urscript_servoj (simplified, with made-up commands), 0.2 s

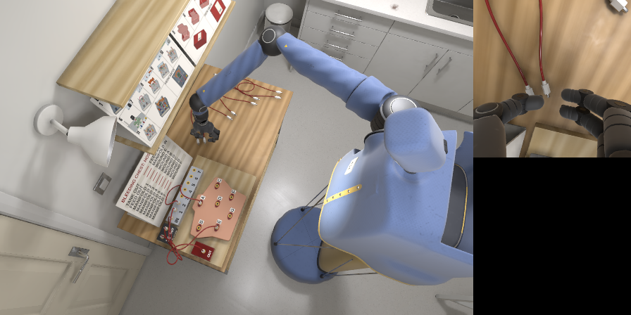R joints 86 27 -121 79 -56 4 -50, 836 -202 870, -2 4 -100, -97 -23 1, 26, tips 0 -25 159, 15 24 160, -15 24 160. Torso joints 915. Base. Camera 389 439 2438, 14 -35 -93, -93 -37 0
servoj([1.4970, 0.4773, -2.1117, 1.3748, -0.9781, 0.0729, -0.8748])
rq_move(211)
set_thumb([0.000, -0.025, 0.159])
set_index([0.015, 0.024, 0.160])
set_middle([-0.015, 0.024, 0.160])
set_torso([0.915])
set_base([0.000, 0.000, 0.0000])

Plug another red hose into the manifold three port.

servoj([1.4931, 0.4548, -2.1486, 1.3273, -0.9574, 0.0684, -0.9622])
rq_move(212)
set_base([0.000, 0.000, 0.0001])
